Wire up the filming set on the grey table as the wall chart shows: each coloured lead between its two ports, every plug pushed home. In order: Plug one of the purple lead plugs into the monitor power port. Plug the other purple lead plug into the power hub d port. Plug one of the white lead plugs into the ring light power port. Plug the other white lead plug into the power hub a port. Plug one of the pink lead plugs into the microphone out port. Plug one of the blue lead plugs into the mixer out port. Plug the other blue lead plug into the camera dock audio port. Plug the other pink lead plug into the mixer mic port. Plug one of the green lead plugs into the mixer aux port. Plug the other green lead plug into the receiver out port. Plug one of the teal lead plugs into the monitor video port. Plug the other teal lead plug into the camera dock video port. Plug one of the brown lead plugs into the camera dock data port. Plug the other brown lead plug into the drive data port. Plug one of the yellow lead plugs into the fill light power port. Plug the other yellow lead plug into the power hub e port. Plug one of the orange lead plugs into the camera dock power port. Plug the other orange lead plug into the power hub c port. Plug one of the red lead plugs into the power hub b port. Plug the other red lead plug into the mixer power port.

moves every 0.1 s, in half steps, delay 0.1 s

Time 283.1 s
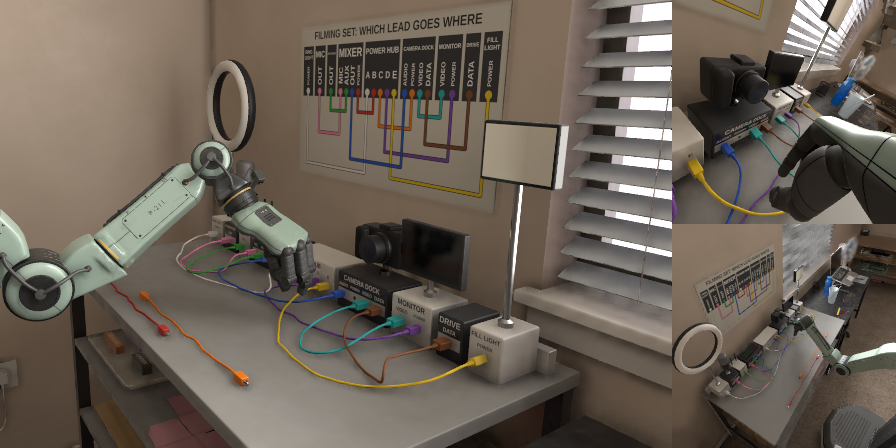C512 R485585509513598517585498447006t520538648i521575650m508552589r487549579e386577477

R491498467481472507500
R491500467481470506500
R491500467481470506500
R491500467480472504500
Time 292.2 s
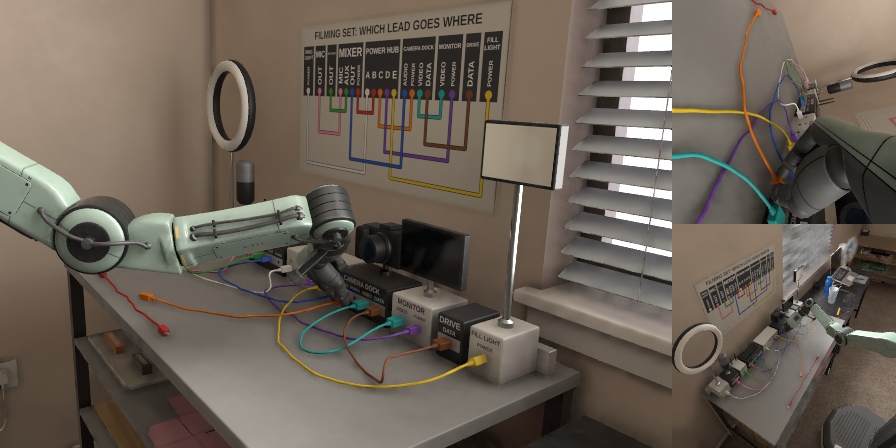C512 R506592518543583535443495582000t519543648i522570650m508554576r486552568e418551461

R503500503494498496500
R503500503
R504498505497500497500
R507500506
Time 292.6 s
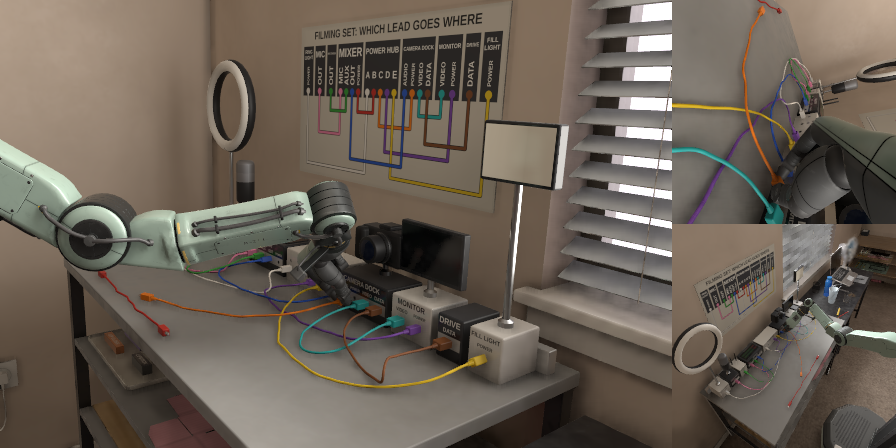C512 R507592519545583533442499582000t519543648i522570650m508554576r486552568e418551462

R509500505
R507500506
hold
R503500501t499507498i501492497r500500499
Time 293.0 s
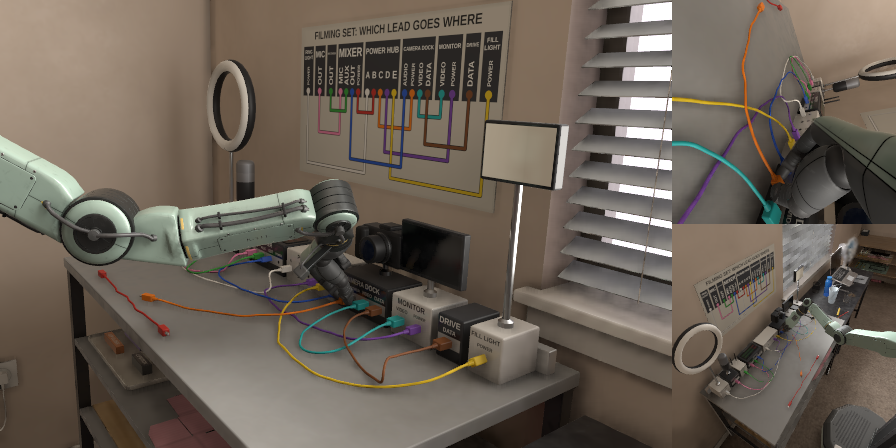C512 R508592520545583533442500582000t520543648i522570650m508554576r486552568e419549463

Rt499509498i501490497
Rt500511497i502489497
Rt501513496i502488496
R503500501t501514495i502486495
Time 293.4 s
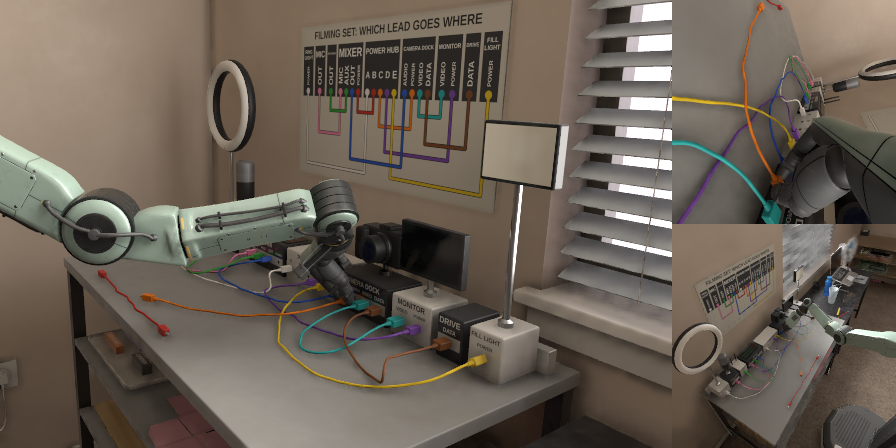C512 R508592520545583533442500582000t519543648i522569650m508554576r486552567e419549463

Rt501515495i502485494
hold
hold
hold
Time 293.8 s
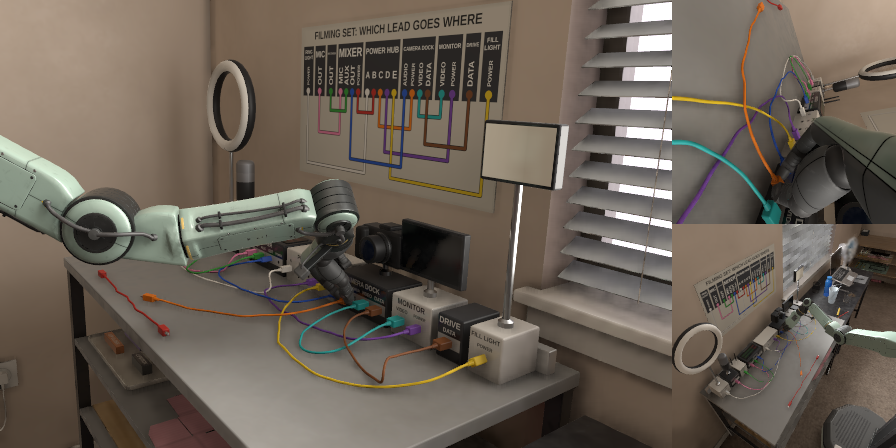C512 R508592520545583533442500582000t518543648i522569649m508554576r486552567e419549463

hold
hold
hold
hold
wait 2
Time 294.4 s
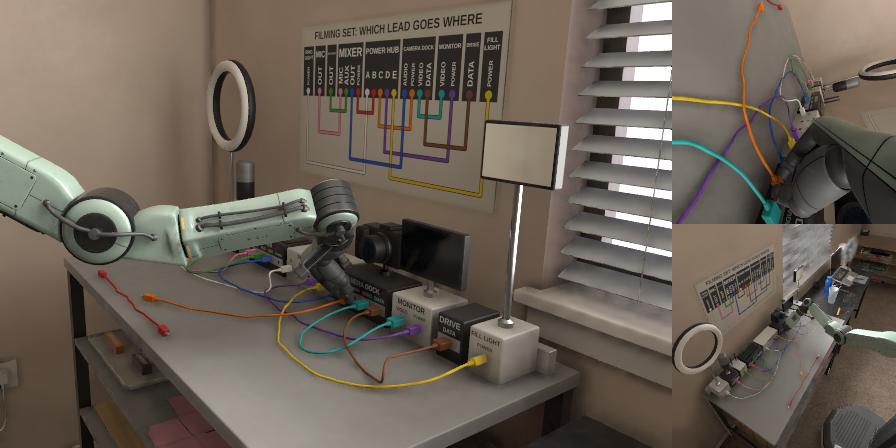C512 R508592520546583533442500582000t518543648i522568649m508554576r486552567e419549463

R503500503t503518494i503483494
R506500504t504526490i505476490
R507502506t504527489
R509502507i505475489
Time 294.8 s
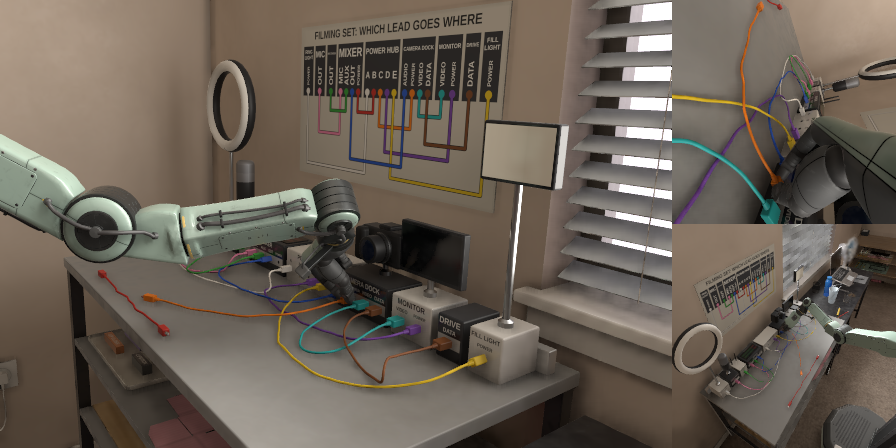C512 R509592520545583533442500582000t518544648i522568649m508554576r486552567e420548464

R509502507
R510502509499502498500
R513504510
R513504510
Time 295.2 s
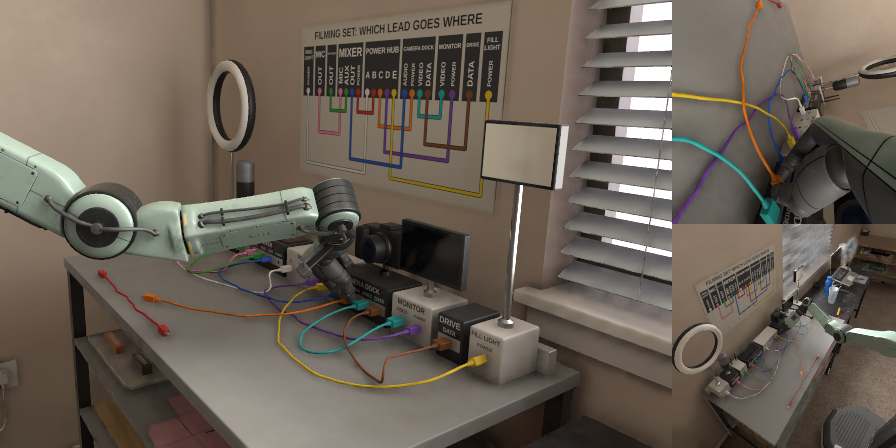C512 R509592521546583532443500582000t519543648i522568649m508554576r486552567e420547464

R513504510
hold
hold
R505502502t502525490i504477490
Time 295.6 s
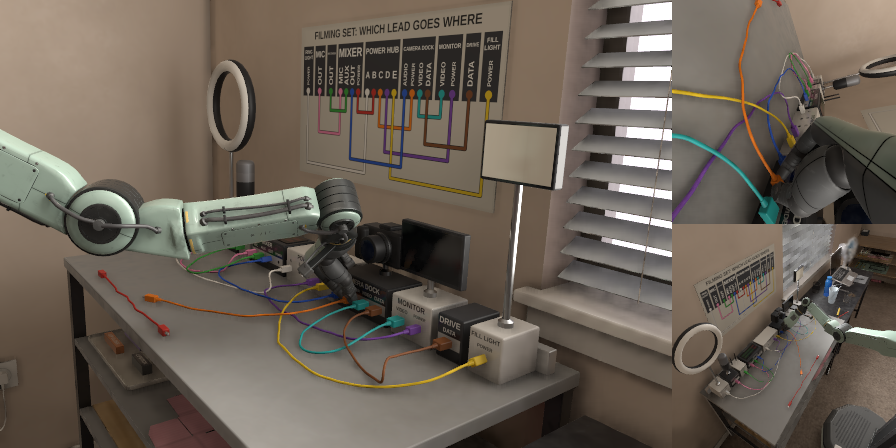C512 R510592521546583532443500582000t519543648i522568649m508554576r486552567e421546465

R502502499t501521492i503481492
R499502498t501518494i503483494
R497500497t502516495i503485495
R497500497t502514495i503486495
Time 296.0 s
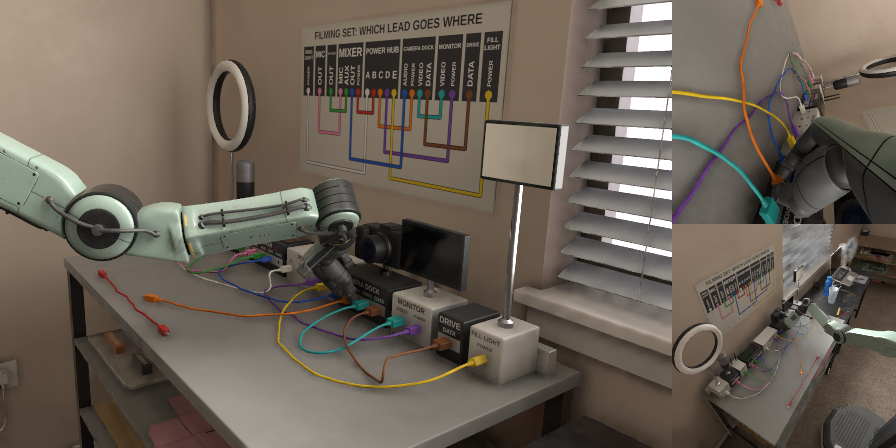C512 R509592521546583532443500582000t518543648i522569650m508554576r486552567e420548464

R497500499501500502500t501509497i501491497m500501500
hold
Rt502511497i501490497
Rt502509498i502492498
R500500500t501503499i501497499
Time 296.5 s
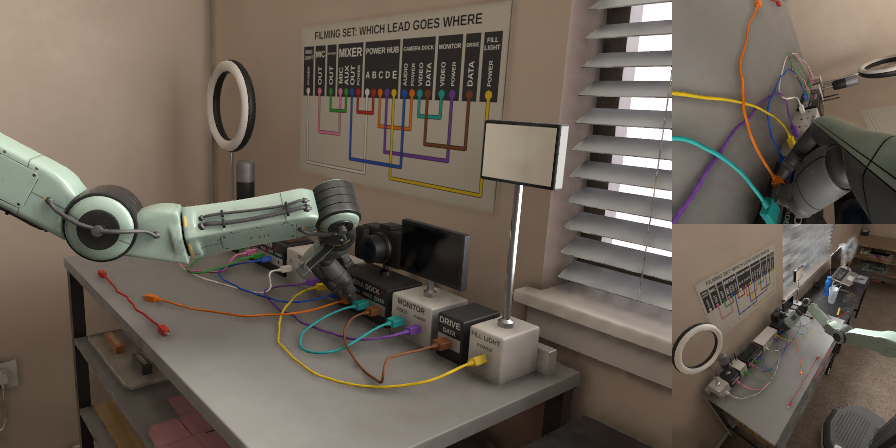C512 R509592521546583532443500582000t518543648i522570650m508554576r486552567e420548464

Rt500499500i500500499
R500498500i499500500
R499496498t500499500i499500500
R497492497t500499500i500501500
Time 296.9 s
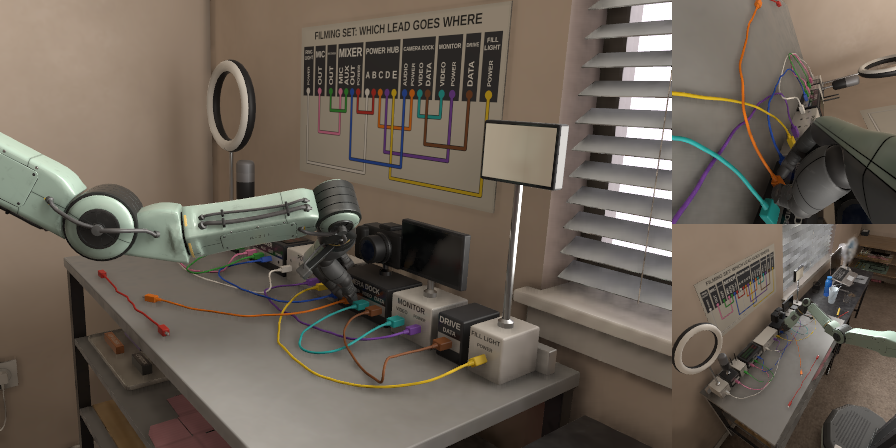C512 R509592521546583532443500582002t518542648i522571650m508554576r486552567e420547464

R494490496t500498500
R491488493
R488484492t501498500i500501500m500499503r500499503
R487482490m500500505r501497507
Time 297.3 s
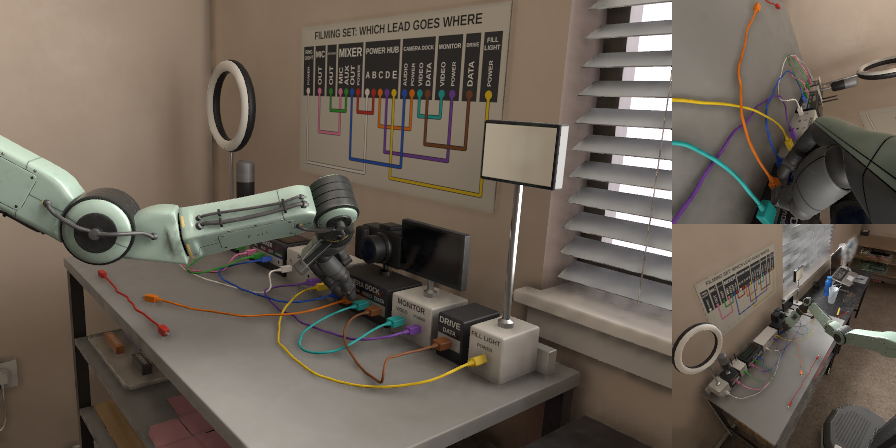C512 R508590520546583532443500582004t517540648i522572650m508554576r486552567e419549463

R484484491m500498508r501497508
R469490497498504505500t501499500i499501500m500499504r500498508
R455492505493512509500m500498506
R442492512491516514500m500498505r500500503
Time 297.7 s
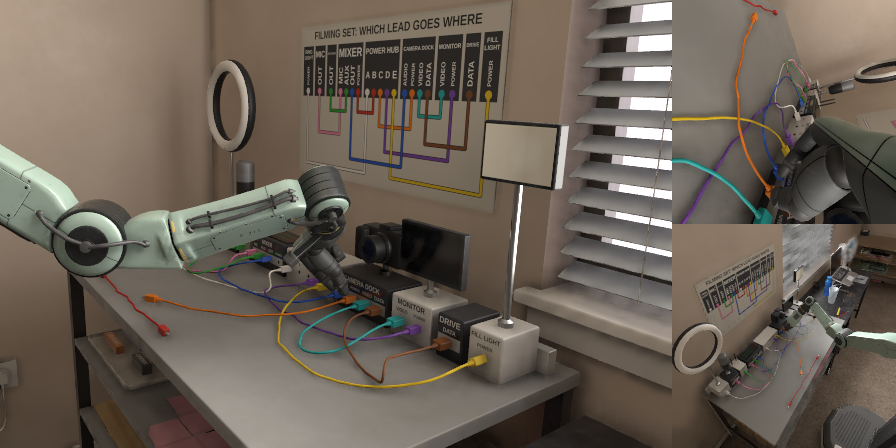C512 R503587518545584531444499583005t518539648i521573650m508553583r487548576e416554463

R436492512488520520500r500500502
R436494512487524522500m499500503
R440494511490524523500m499501502
R444494511491524525500
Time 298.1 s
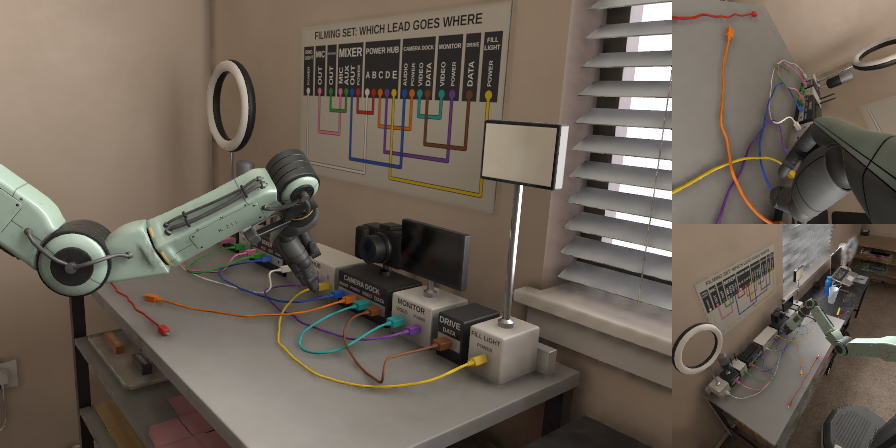C512 R489586520537591517458500591005t519538648i521574650m508551588r486548580e408563466

R446496511489524526500m500501501
R448498510491524525500
R452498508493526526500
R454498508495526526500
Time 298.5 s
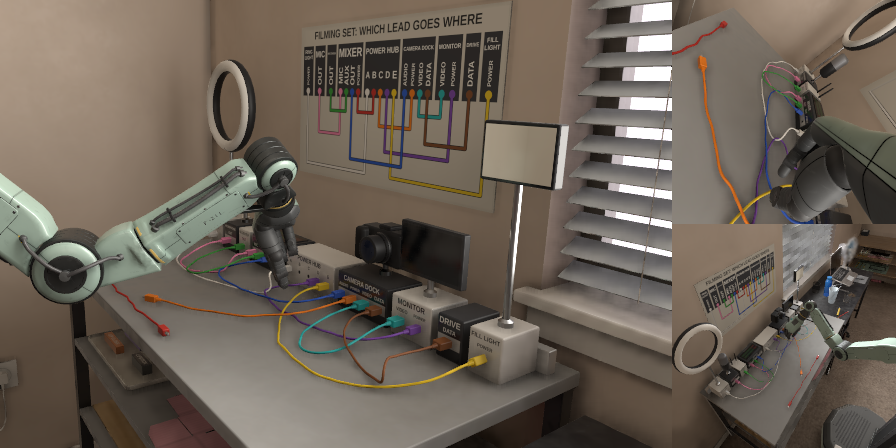C512 R477585522522598504476501597006t519538648i521574650m508552589r486548580e403566469

R455498507495524526500
R454500508496524527500
R454500508498526527500
R455502505500526526500
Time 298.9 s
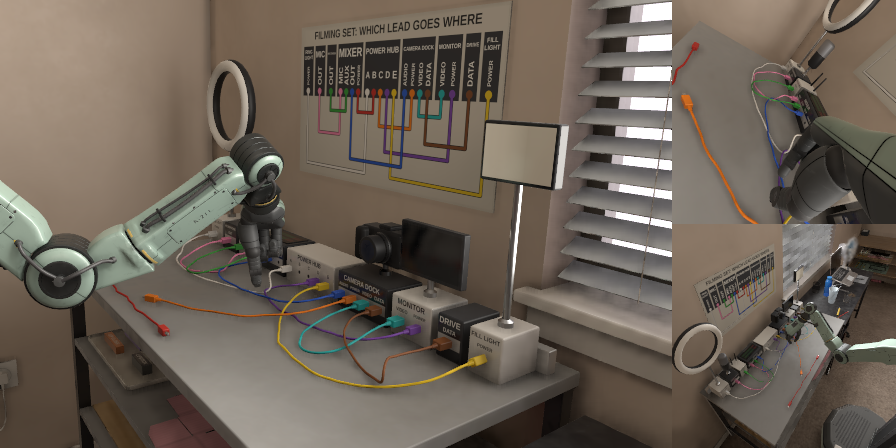C512 R464585524499600498498502600006t519538648i521574650m508552590r486548580e399570470

R454502503502524527500
R454504503502524527500
R452504504502526527500
R448504504504526526500
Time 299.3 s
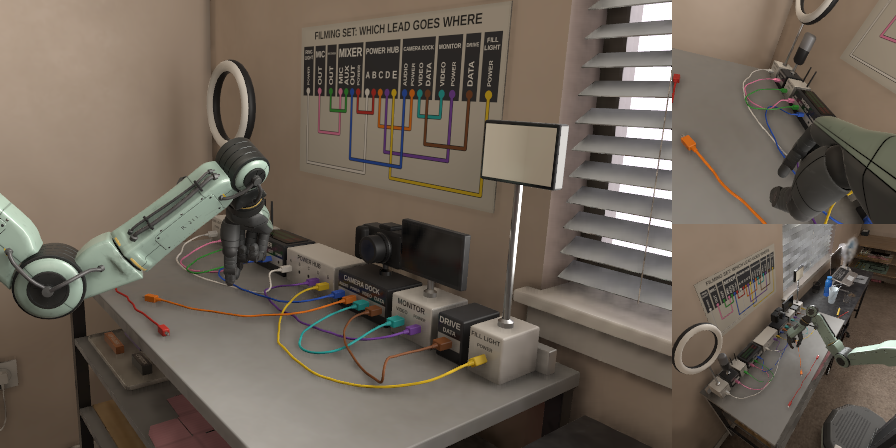C512 R452585525479598502518502598006t519538648i521574650m508552590r486548580e394574469

R445504502506524526500
R441506502508524525500
R437510504508524525500
R432510503510522524500
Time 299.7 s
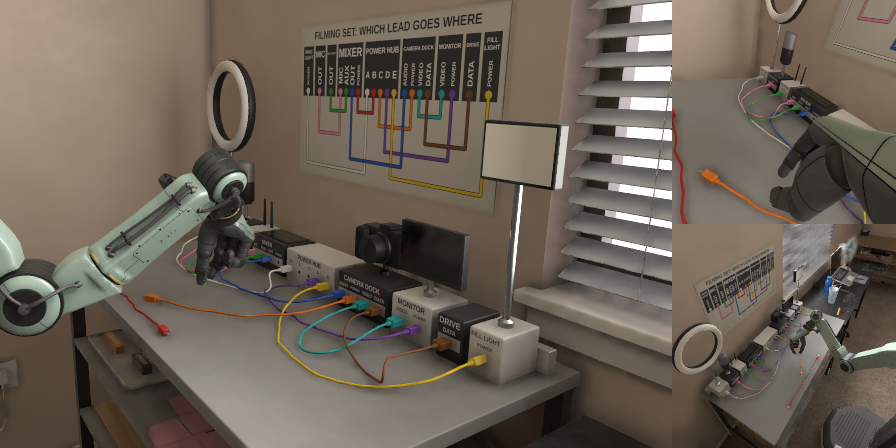C512 R441586526464593511534502594006t519538648i521574650m508552590r486548580e387579466

R432510503508520520500
R441508504505514513500
R452506504
R473504502501500502500
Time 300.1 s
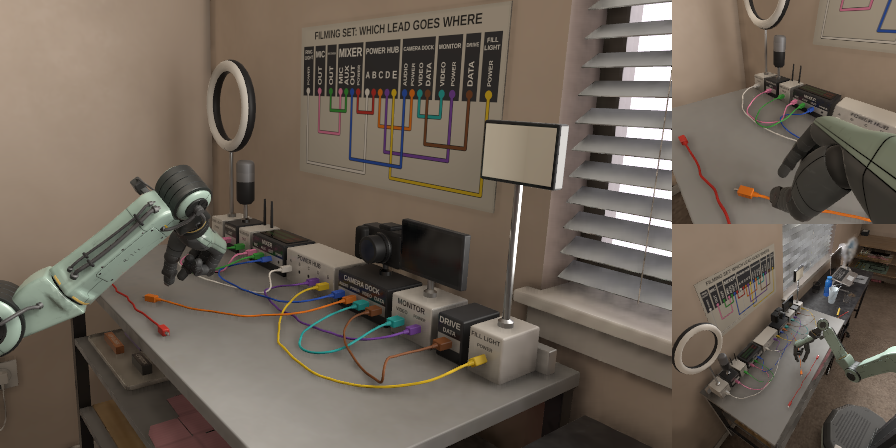C512 R425588528454586522548503588006t519538648i521574650m508552590r486548580e372588462

hold
hold
hold
R487510505
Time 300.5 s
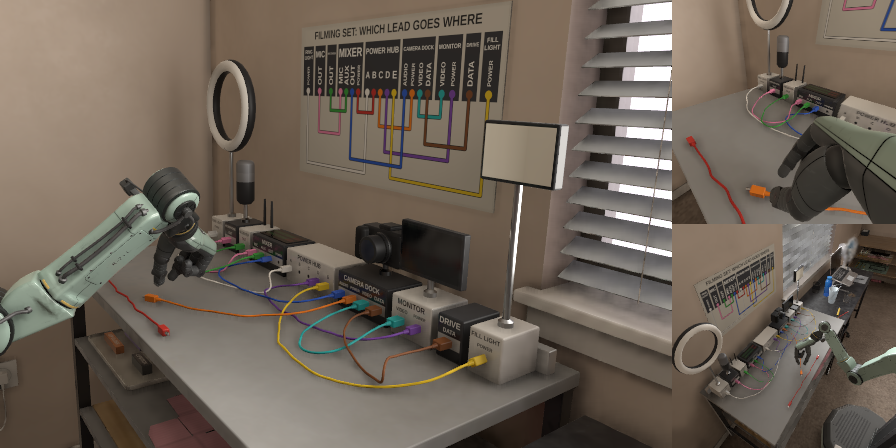C512 R422588528453586522548503588006t519538648i521574650m508552590r486548580e371588461

R475520512
R471526514501500502500
R473528513
R482530509
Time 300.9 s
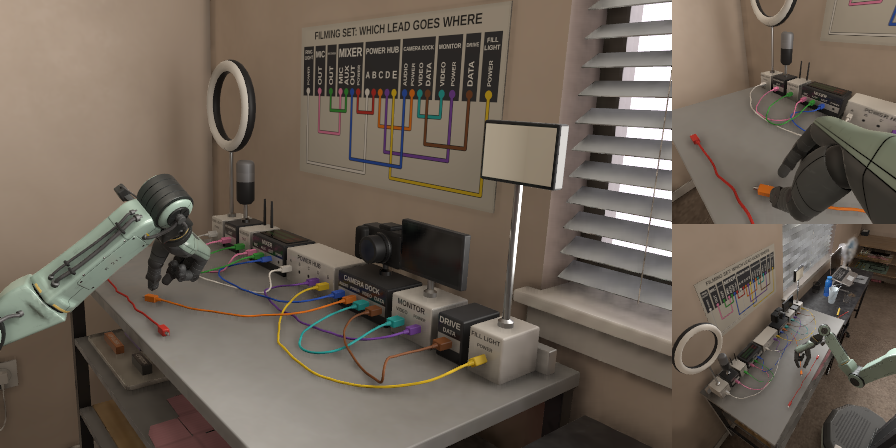C512 R418592530453585522547503588006t519538648i521574650m508552590r486548580e367589461

R491528504
R496522500
R498516501500498500500
R500508500
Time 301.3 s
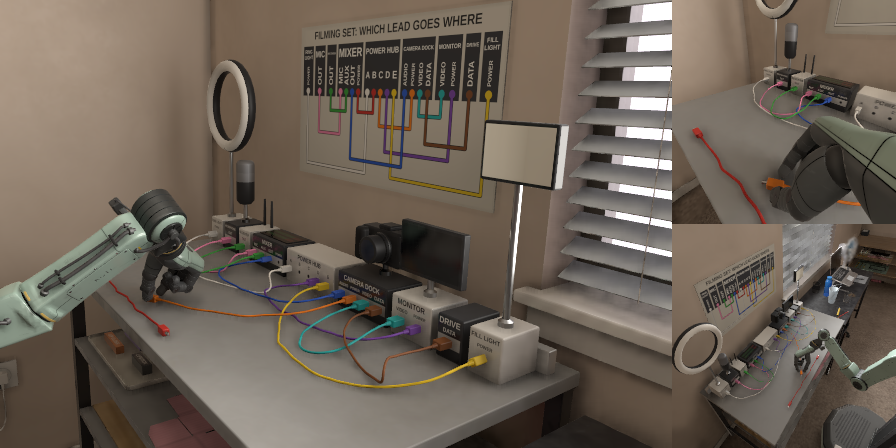C512 R415598531452585523547503588006t519538648i521574650m508552590r486548580e362591460

R500502500500500500500
hold
hold
Rt500503500i500497500
Rt500504500i500496500
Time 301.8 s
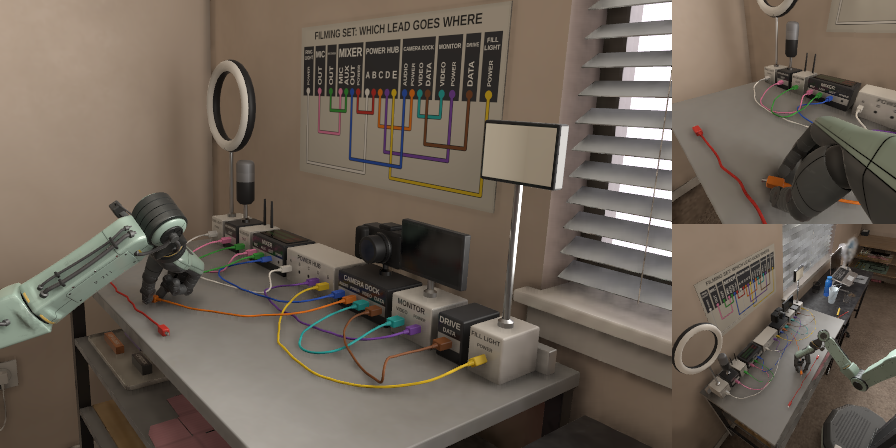C512 R415599531452585522547503588006t519538648i521574650m508552590r486548580e362591460

Ri500496500
Rt500504500i501495500
Rt500501499i500498499
Rt500507498i501493498m500500498r500500498
Rt501511496i502489496m500500496r500500496
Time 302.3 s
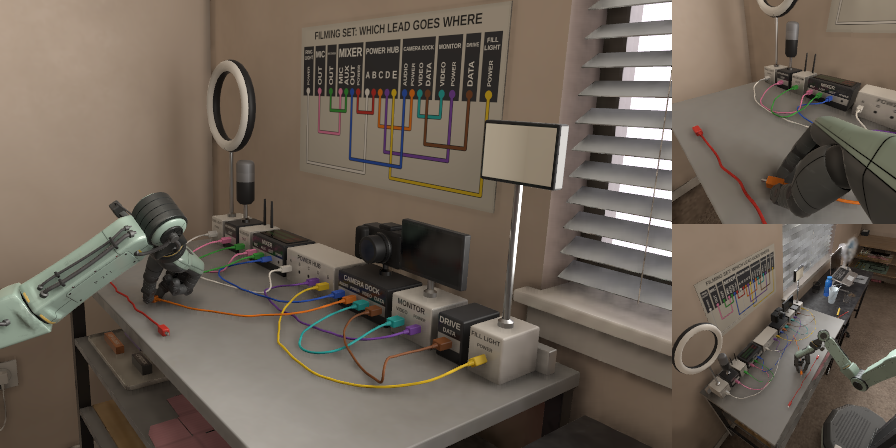C512 R415599531452585522547503588001t520541649i521570651m508552590r486548580e362591460

Rt501507498i501494498
Rt501505499i501496499m500500496r500500496
Rt500504499m500500496r500500497
Rm500500496r500500497
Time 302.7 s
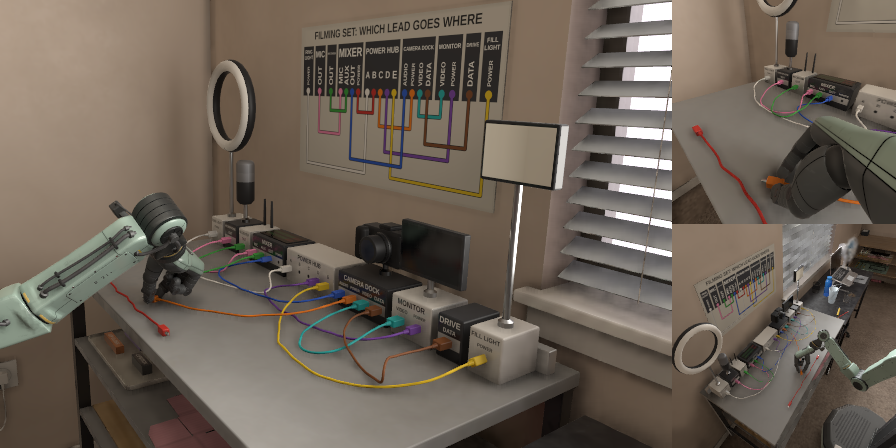C512 R415599531452585522547503588000t520542648i522570650m508552585r486548575e362591460

Rm500500496r500501497
hold
R502492499i500495498m500500497r500501498
R502478499t500505499i500494498m500501497r500501498
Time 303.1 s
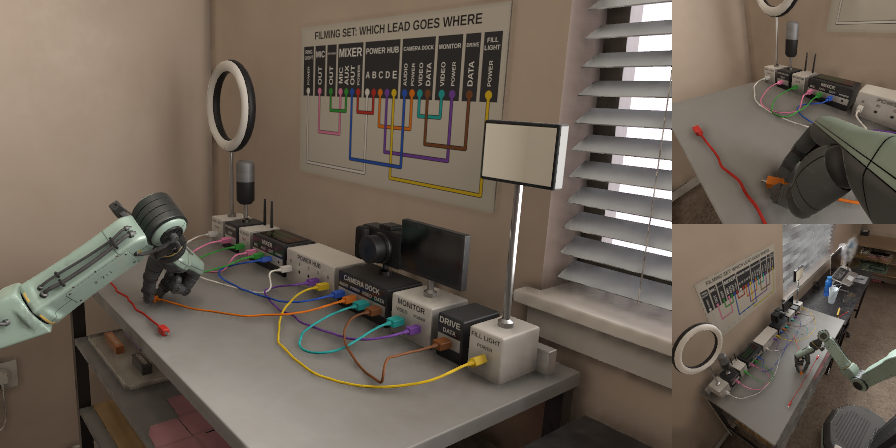C512 R415599531452585522547503588000t520542648i522570650m508552581r486549572e362591460

R507466502500504500500
R514458503500512500500
R522456502500522500500
R527460502500530500500t501507498r500501499
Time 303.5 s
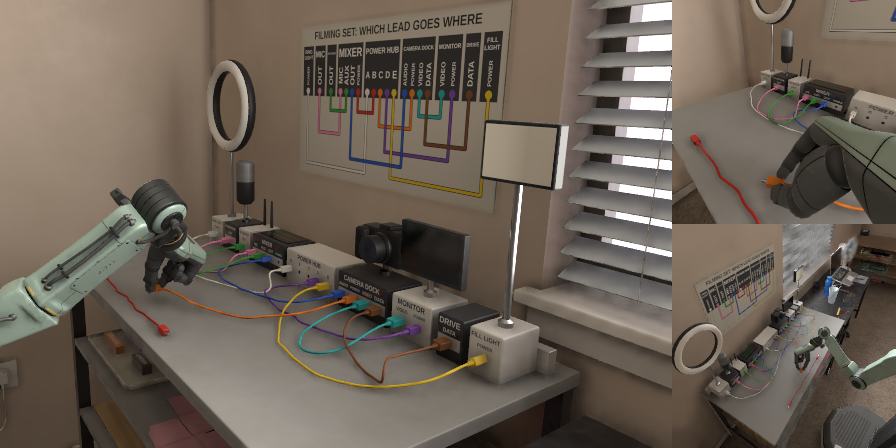C512 R417592532453585524551503586001t519542648i521570650m508553578r486550570e365590461

R529468503500534500500t501508498i501493498m500500499
R533476506502534499500t501510497i501491497r500501498
R533484506502534499500t502511497i502490497
R535492506500536500500t502512496i502488496m500501499
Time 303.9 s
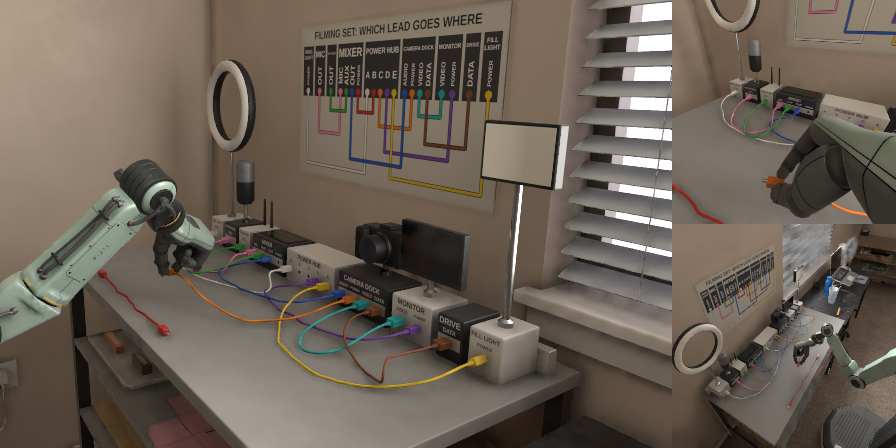C512 R424584533461585535570503571000t520542648i521570650m508553577r486551569e366590461

R535496506499536498500t502513496i502487496
R535498508499534498500
R533500506501536497500
R531500507501536497500
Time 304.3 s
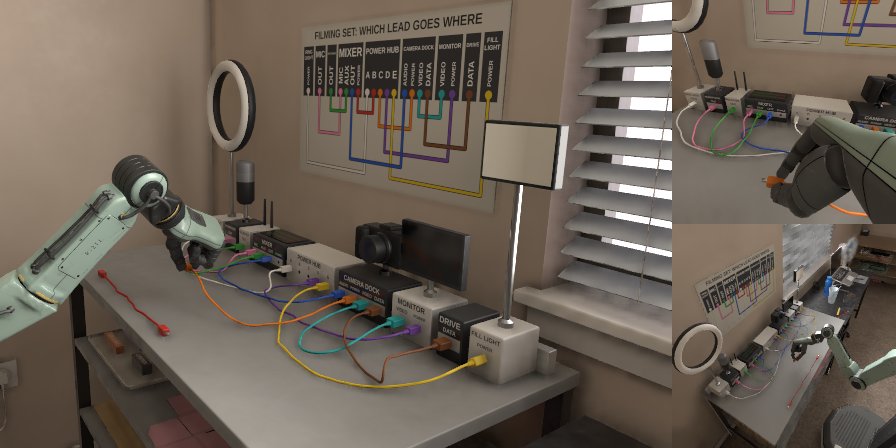C512 R434583535473585546588503547000t520543648i521570650m508554576r486551568e363590462

R530500505499536498500
R528500506500536500500
R529502508500536500500
R529502508499534498500
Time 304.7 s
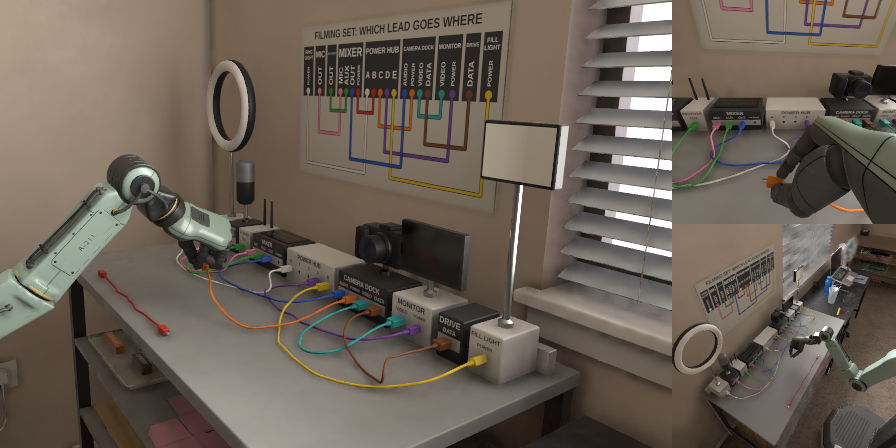C512 R440583536485585551597502524000t520543648i521569650m508554576r486551568e362591463

R529502508499534498500
R527502509499536498500
R527502509499536498500
R529502508499536498500
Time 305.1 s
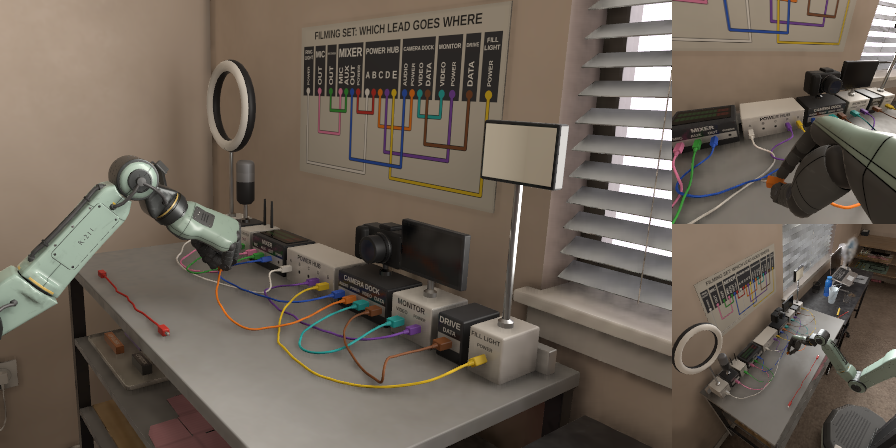C512 R447584538500585553600502497000t520543648i521569650m508554576r486551568e362590466

R529502508499536498500
R530502510499536498500
R530502510500536500500
R530502512500534500500
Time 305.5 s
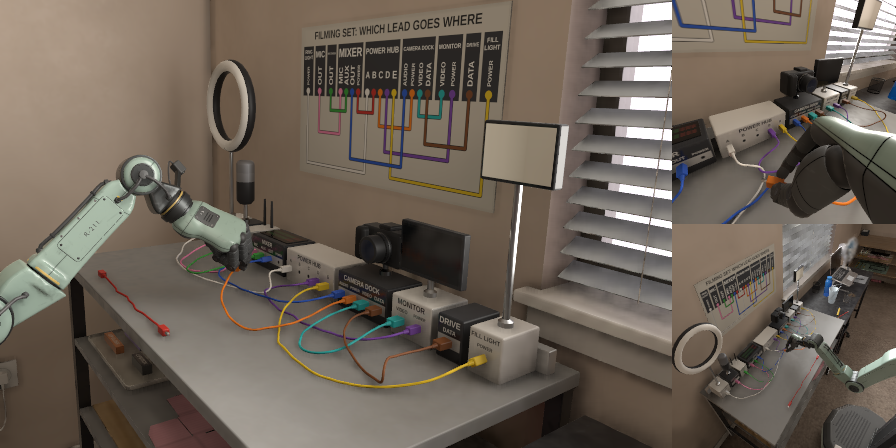C512 R455584539515585551595501469000t520543648i521569650m508554576r486551568e363589472

R532504511497534499500
R534504510497536499500
R535504512499536498500
R536506514499536498500
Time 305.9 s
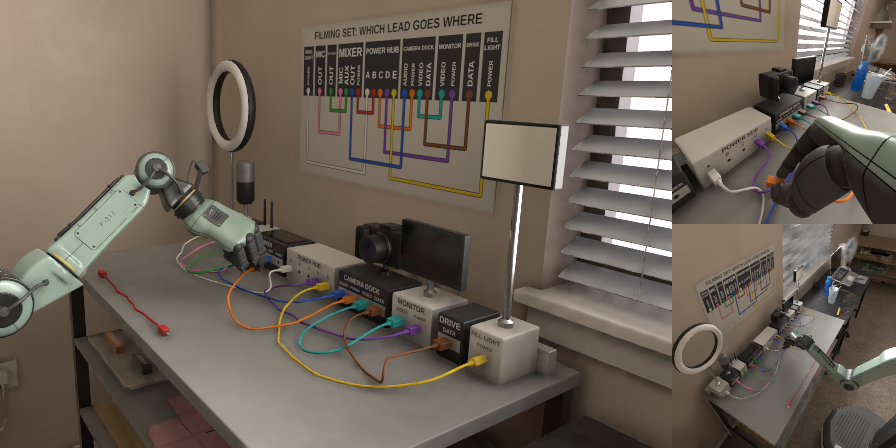C512 R463585541528585544583501445000t520543648i521569650m508554576r486551568e367585480

R536508516500536500500
R538510519500536500500
R539514521497534499500
R537518524497530499500
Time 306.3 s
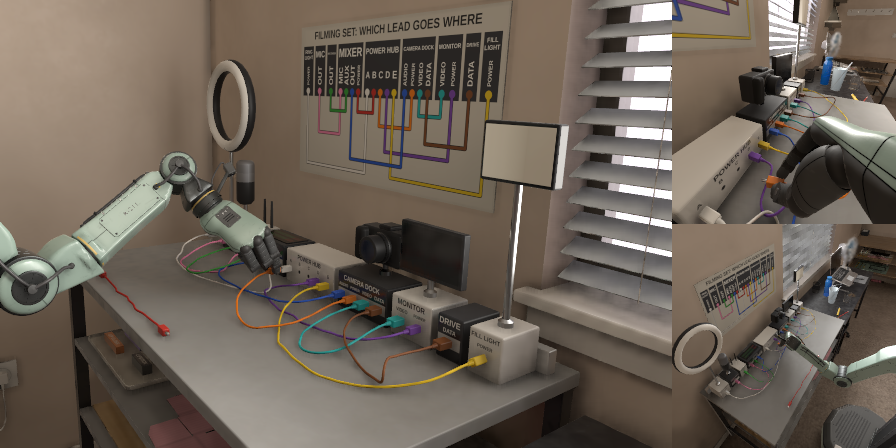C512 R473587545541585533562501422000t520543648i521569650m508554576r486551568e375576492

R533520524500522500500
R530520521500512500500
R520516513
R509508505
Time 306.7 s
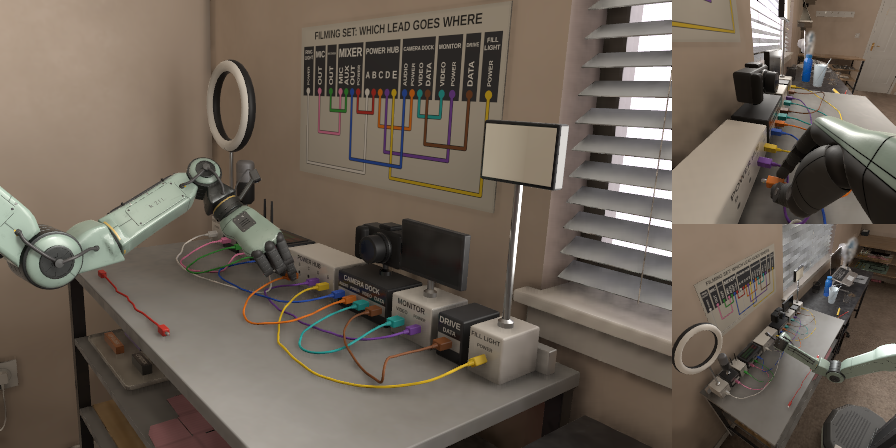C512 R480592550545585526550499414000t520543648i521569650m508554576r486551568e380570498

Rt501510497i502489496
R500498500t501506499i501493498m500500499
Rt501504499i501494498m500499500
R500500500m500499501r500500501
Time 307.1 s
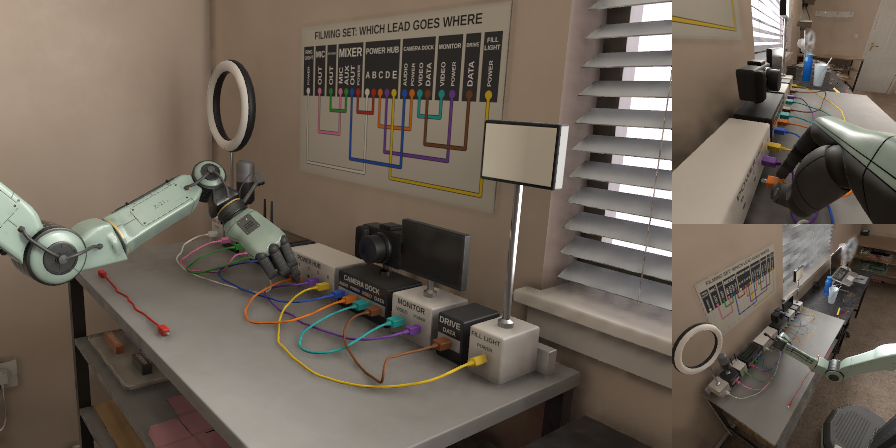C512 R481592550545585526551500414001t520542649i522569650m508554576r486551568e380570498

Rt501506498i501495498
R503500501t501507498i501494498
R507500506502498499500
R509500507
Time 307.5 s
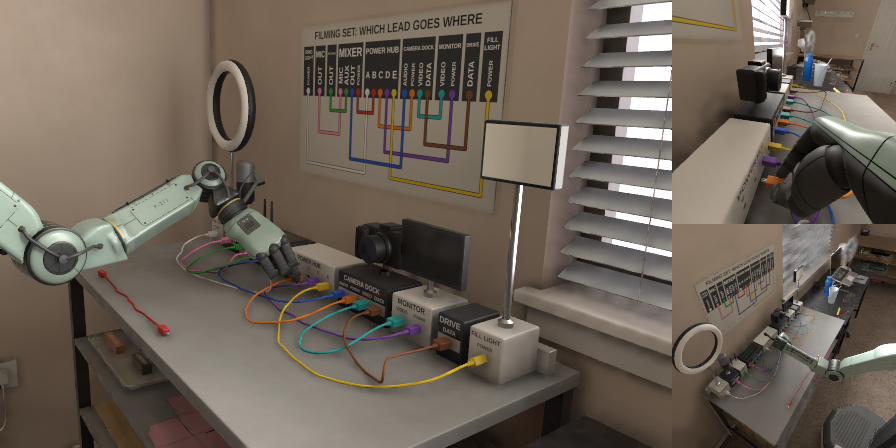C512 R481592550545585527551500414001t520542648i522570650m508553577r486551568e381569498

R509500507m500500499r500500499
R509498507
R509498507
hold
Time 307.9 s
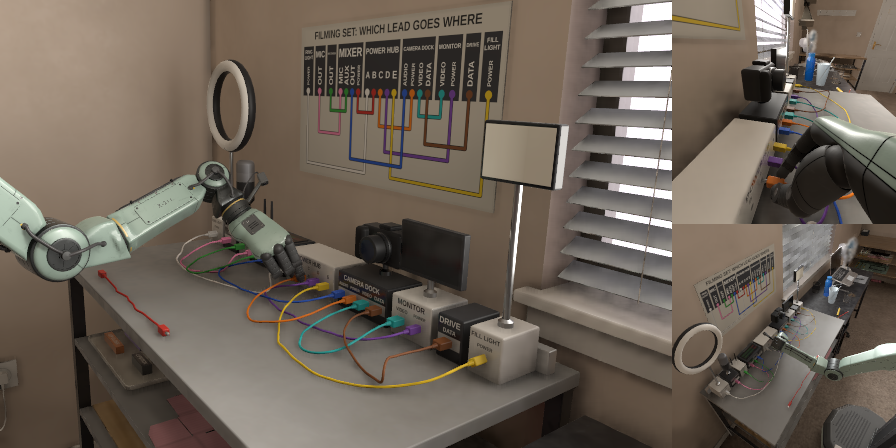C512 R483592552545585527551500414000t520542648i522570650m508554576r486551568e382568499

R503502503t502508498i501492498
Rt502510497i501490497
Rt503511497i502488496
Rt503513496i502487495m500501500
